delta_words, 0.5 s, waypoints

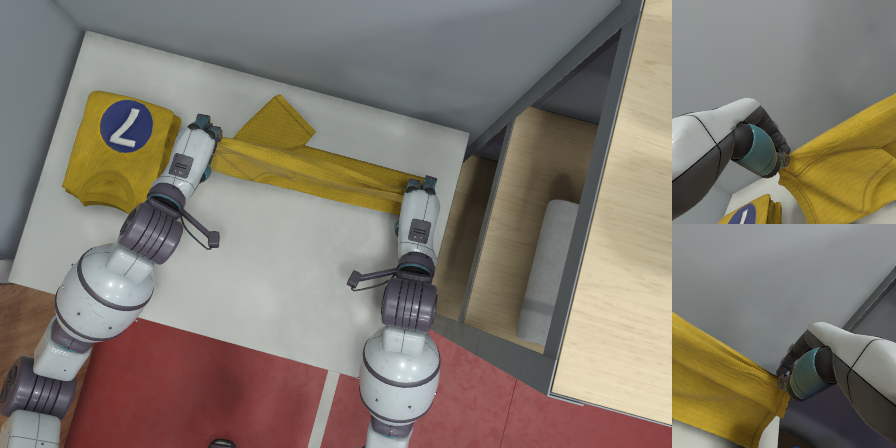R 155 1193 146, 11 91 41, 23 -43 88, 0, tips 22 55 151, 30 71 154, 6 66 152. L -235 1189 252, 10 91 41, -23 42 -88, 0, tips 19 -53 151, 26 -69 154, 6 -67 153. Base. Camera 2134, 0 100 8, 100 0 0

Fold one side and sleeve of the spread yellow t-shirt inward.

R left 8 down 9 near 32 tipnear 1t504526487i499480491m500494497 L left 9 down 10 near 31 tipaway 0t507472487i502522491m501508496 B500500500
